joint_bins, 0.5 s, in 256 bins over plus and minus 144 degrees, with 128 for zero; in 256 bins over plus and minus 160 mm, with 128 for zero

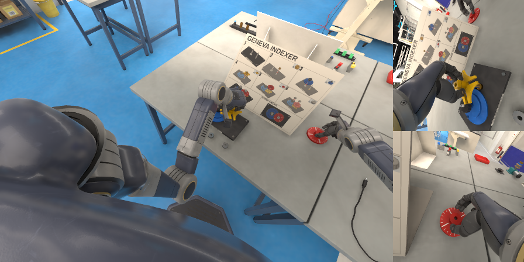R joints 50 69 -104 61 43 -32 76, 661 -337 39, 21 25 -94, 86 -51 6, 44, tips 15 17 124, 23 76 125, 6 76 125, -10 40 66, -21 39 59. L joints -41 26 38 96 2 -76 -54, 548 73 114, 29 18 -94, -65 76 -6, 20, tips 15 -30 124, 24 -64 125, 7 -66 125, -10 -43 56, -22 -42 51. Torso joints 596. Camera 94 27 661, 45 22 -87, 43 -90 0

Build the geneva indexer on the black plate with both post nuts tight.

127 126 128 126 127 129 128 116 128 128 128 128 128 128 128 128 128 128 128 128 128 128 128 128 126 128 125 130 132 128 13 128 128 128 128 128 128 128 128 128 128 128 128 128 128 128 128
